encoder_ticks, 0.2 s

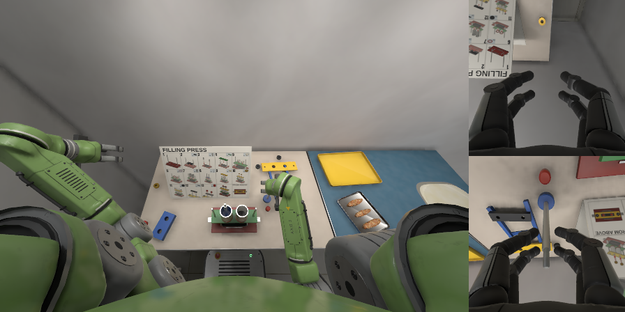R joints -6 -36 32 116 141 110 63, 398 -177 970, 38 -2 -93, 6 100 0, 24, tips 18 -20 147, 18 20 147, -18 20 147, -18 -20 147. L joints 48 -16 76 78 140 153 -8, 438 459 1193, 50 0 -87, 0 100 0, 42, tips 19 29 147, 18 -29 147, -18 -28 146, -18 29 146. Torso joints 839. Base. Camera 103 1 1674, 56 0 -83, -1 -100 0
1975,1641,2415,3369,3648,3304,2765,24,18,-20,147,18,20,147,-18,20,147,-18,-20,147,2598,1863,2912,2938,3639,3786,1959,42,19,29,147,18,-29,147,-18,-28,146,-18,29,146,839,0,0,2048

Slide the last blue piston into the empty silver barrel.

1975,1641,2416,3369,3648,3305,2765,14,18,-15,147,18,14,147,-18,15,147,-18,-14,147,2598,1863,2911,2938,3639,3786,1959,42,19,29,147,18,-29,147,-18,-29,146,-18,29,147,839,0,0,2048
